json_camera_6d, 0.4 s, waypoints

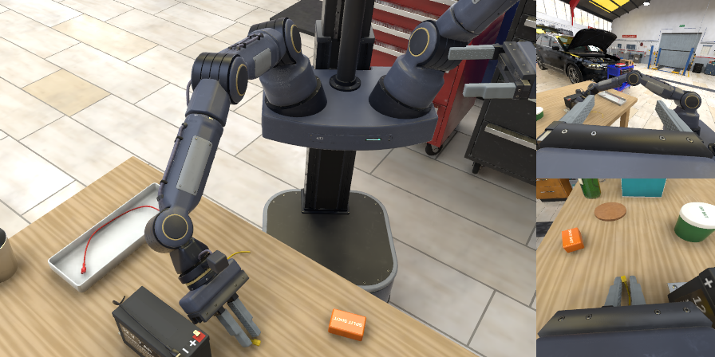R -34 266 837, 59 80 8, -60 50 -62, 14. L 329 -181 826, -100 0 10, 7 -67 74, 110. Camera 779, 0 -74 -68
{"right": {"position": [-0.034, 0.266, 0.837], "rotation": [0.539, -0.320, -0.779, -0.599, 0.505, -0.622], "gripper": 0.014}, "left": {"position": [0.329, -0.181, 0.826], "rotation": [-0.067, -0.740, -0.670, 0.070, -0.673, 0.736], "gripper": 0.110}}

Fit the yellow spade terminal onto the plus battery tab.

{"right": {"position": [-0.034, 0.266, 0.837], "rotation": [0.540, -0.320, -0.779, -0.599, 0.504, -0.622], "gripper": 0.000}, "left": {"position": [0.328, -0.181, 0.826], "rotation": [-0.067, -0.740, -0.670, 0.070, -0.673, 0.736], "gripper": 0.110}}
